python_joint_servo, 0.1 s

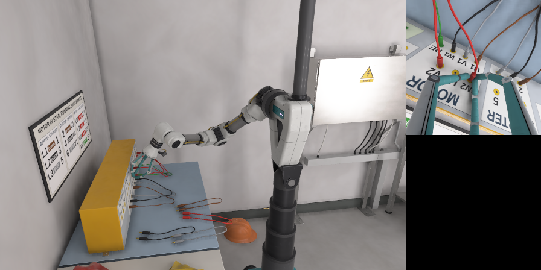R joints 36 36 -42 105 24 -82 -43, 704 -248 981, 59 -4 -81, 7 100 0, 10, tips 0 -17 198, 9 5 198, -1 6 196. Torso joints 463. Base. Camera 477 1030 1675, -10 -93 -36, -99 11 -3
arm.servo_j([0.634, 0.623, -0.728, 1.835, 0.422, -1.435, -0.753])
arm.gripper.move(0.010)
arm.move_thumb(0.000, -0.017, 0.198)
arm.move_index(0.009, 0.005, 0.198)
arm.move_middle(-0.001, 0.006, 0.196)
torso.move(0.463)
base.move(0.000, 0.000, 0.000)

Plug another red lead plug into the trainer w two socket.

arm.servo_j([0.629, 0.631, -0.725, 1.857, 0.424, -1.448, -0.749])
arm.gripper.move(0.012)
arm.move_thumb(0.000, -0.019, 0.198)
arm.move_index(0.010, 0.006, 0.198)
arm.move_middle(-0.004, 0.007, 0.196)
base.move(0.000, 0.000, -0.001)
